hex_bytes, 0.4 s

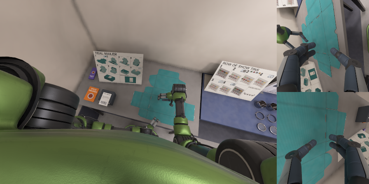R 191 901 308, -57 82 9, -81 -58 13, 33, tips 0 -26 146, 12 24 147, -12 24 147. L 115 879 114, 48 65 59, -41 76 -50, 39, tips 0 29 146, 12 -27 147, -12 -27 147. Base. Camera 1001, 0 92 38, 100 0 0

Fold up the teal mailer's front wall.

81680F7FC800800800BCD80080080080080080080080080080280A7E9800800800B148008008008008008008008008009697087D5
